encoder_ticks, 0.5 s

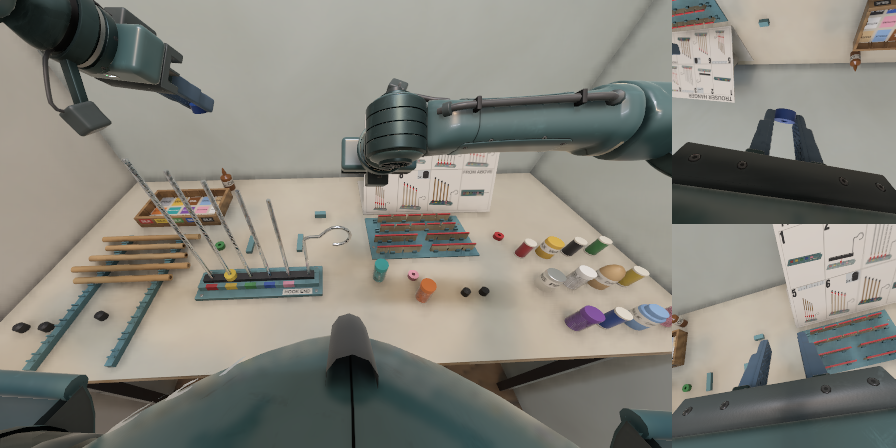R joints 104 26 -95 117 54 -85 -88, 505 -41 1046, 74 3 -67, 4 -100 0, 35. L joints 105 67 -71 120 83 -77 -142, 483 243 1170, 71 -22 -67, 29 96 -1, 24. Torso joints 359. Base. Head 3 46. Camera 110 5 1288, 70 3 -72, 5 -100 0
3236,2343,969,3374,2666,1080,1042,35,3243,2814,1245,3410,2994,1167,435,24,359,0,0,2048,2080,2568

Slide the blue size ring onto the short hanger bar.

3236,2343,969,3374,2666,1080,1042,35,3243,2813,1245,3409,2994,1167,435,0,359,-9,-84,2140,2082,2567
